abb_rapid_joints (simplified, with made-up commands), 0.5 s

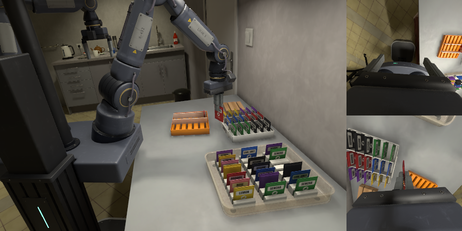R joints 38 12 -28 106 -4 45 84, 223 -550 146, 0 0 -100, -57 82 0, 5. L joints -42 23 1 83 -15 88 46, 378 -1 381, 0 0 -100, 0 -100 0, 110. Torso joints 565. Base. Camera -605 -508 500, 89 17 -41, 13 -99 -11
T_ROB_R: MoveAbsJ [37.6,12.3,-27.9,106.3,-4.1,44.7,83.5], v10, fine, tool0;
T_ROB_R: g_MoveTo 4.5;
T_ROB_L: MoveAbsJ [-42.0,23.4,1.4,83.4,-15.0,87.5,45.9], v10, fine, tool0;
T_ROB_L: g_MoveTo 110.0;
Set_torso [565.4];
Set_base [0.0,0.0,0.0];

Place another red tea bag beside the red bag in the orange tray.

T_ROB_R: MoveAbsJ [19.2,15.0,-29.5,108.6,-8.9,43.5,126.4], v300, fine, tool0;
T_ROB_R: g_MoveTo 5.8;
